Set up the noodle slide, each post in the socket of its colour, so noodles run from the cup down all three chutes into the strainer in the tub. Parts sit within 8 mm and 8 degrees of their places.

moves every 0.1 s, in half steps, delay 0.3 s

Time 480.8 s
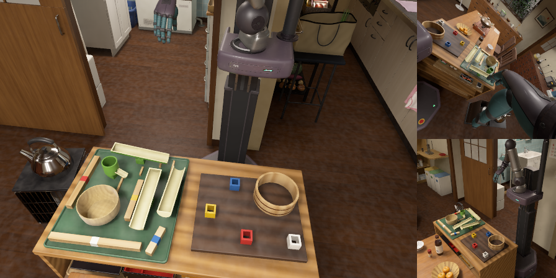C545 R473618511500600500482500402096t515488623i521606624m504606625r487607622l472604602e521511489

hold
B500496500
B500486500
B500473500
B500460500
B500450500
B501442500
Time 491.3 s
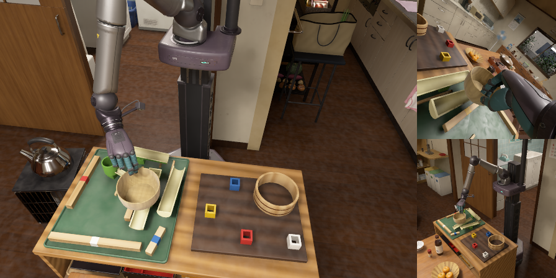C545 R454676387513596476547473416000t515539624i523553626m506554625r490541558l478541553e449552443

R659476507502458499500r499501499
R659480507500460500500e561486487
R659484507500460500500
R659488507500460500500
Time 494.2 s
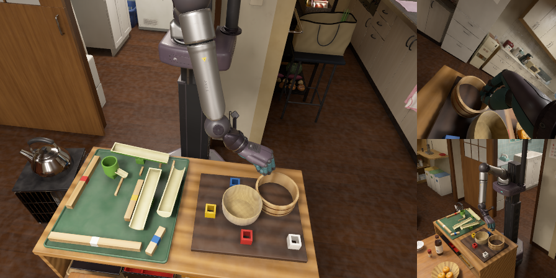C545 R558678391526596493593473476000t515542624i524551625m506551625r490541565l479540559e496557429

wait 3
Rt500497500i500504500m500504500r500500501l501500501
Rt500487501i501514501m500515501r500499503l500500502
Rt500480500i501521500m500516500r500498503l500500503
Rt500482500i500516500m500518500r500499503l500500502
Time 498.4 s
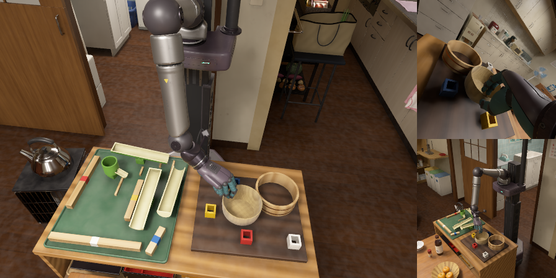C545 R527695380523596485584473453017t515531624i523563625m506563625r490540567l479539560e479569424

hold
Rt500505500i500496500m500495500
Rt500506500i500494500m500495500
Rt500506500i500494500m500495500
Rt500505500i500494500m500494500
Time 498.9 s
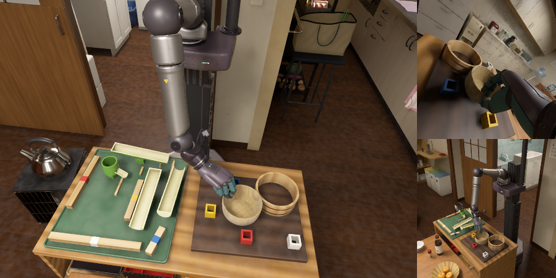C545 R527695380523596485584473453010t515534625i523561626m506558625r490540567l479539560e479570424

R498496501m500499499
R498478501t501508497i499496498m500497498r500500498l500500499
R499454503t501515494i499494497m499494496r500500497l501500497
R502422503t502519492i498492496m499491495
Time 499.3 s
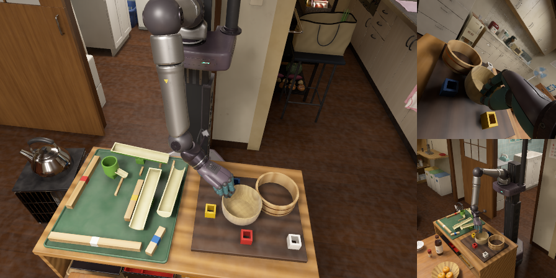C545 R527695380523596485584473453002t515538625i524555626m506554626r490540567l479539560e479569424

R509398506500496500500t502517493r500500497l501500497
R528390511502488499500i498491497r500500497l501500497
R550396518502478499500m499490496r500500497
R582414528502470499500r500500497l500500498
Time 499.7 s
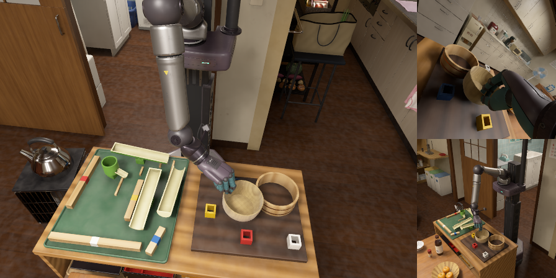C545 R527687379523596485584473453000t515540624i524555625m506554625r490540564l479539557e480564426

R605434535502464499500r500500497l500500498
R616466537502464499500
R611496536502466499500t502518493m500491495r500501498l500501498
R586526530502474499500
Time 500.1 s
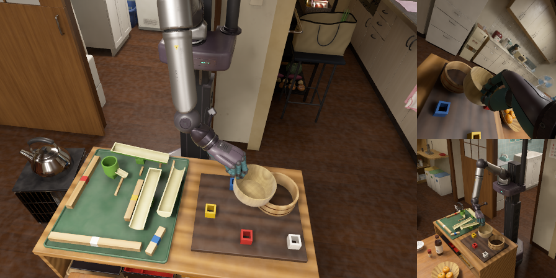C545 R537670382525596489589473464000t515540624i524554626m505554626r491540560l479539554e485550432

R560544523502482499500
R533550514r499501498l500501499
R515548509499496498500
R503532505
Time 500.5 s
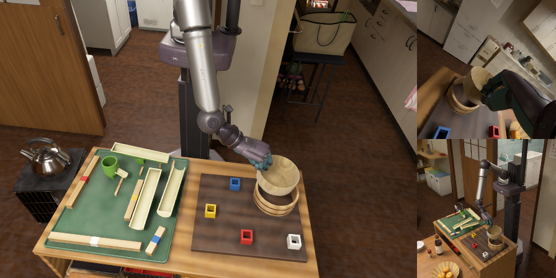C545 R554670388526596495594473480000t515540624i524554626m506554626r491541558l479540552e495550432

Rr500502499l500501499
hold
hold
R497502499496500490500
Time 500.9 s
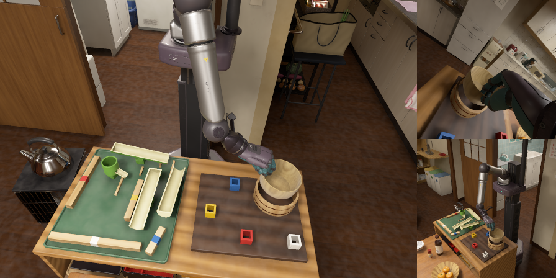C545 R557678389527596495595473483000t515540624i524554626m506554625r490541556l478541551e497557429

R496504498495500482500
R496512498495500482500
R497520499
R498530501
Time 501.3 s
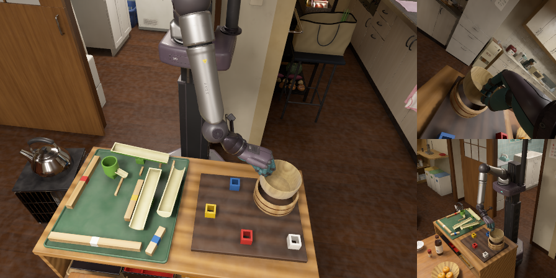C545 R557678389529595494594470483000t515540624i524554626m506554625r490543556l478542551e496558428

R499538503
R499544503500500500500e496540486
R499544503499500503500e499540487
R499542503
